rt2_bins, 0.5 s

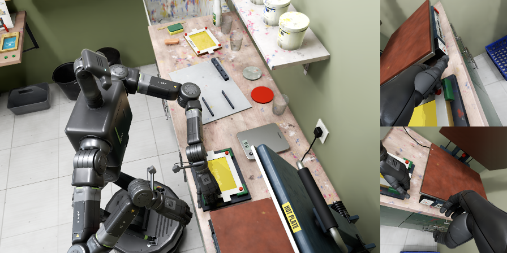R 339 -342 203, 0 0 -100, 100 0 0, 38, tips 15 20 124, 21 74 125, 4 74 126, -12 74 122, -28 76 109. L 429 -178 35, 2 -1 -100, -51 86 -1, 0, tips 63 -96 80, 22 -56 87, 5 -54 88, -12 -53 86, -29 -50 76. Base. Camera 493 -835 1383, -10 61 -79, 99 10 -5

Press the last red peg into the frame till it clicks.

0 129 127 127 128 128 128 153 128 128 128 128 128 128 128 128 128 128 128 128 128 128 128 126 131 174 128 128 128 255 128 128 128 128 125 130 128 132 127 128 125 129 128 126 129 128 128 128
